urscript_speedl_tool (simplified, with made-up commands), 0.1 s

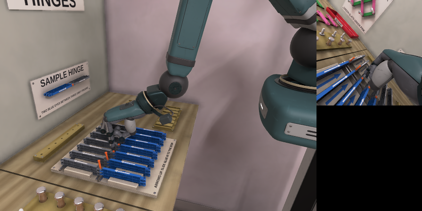R -113 342 493, -24 97 -1, -97 -24 -5, 0, tips 21 44 80, 17 47 124, 6 43 75. Base. Camera 414, 2 41 91, 100 -4 0

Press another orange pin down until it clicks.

speedl(in_tool([0.081, 0.031, 0.025, 0.00, 0.04, -0.16]), a=5)
rq_move(255)
set_thumb([0.000, 0.000, 0.000])
set_index([0.004, -0.011, -0.004])
set_middle([0.000, 0.000, 0.000])
set_base([0.000, 0.000, 0.00])
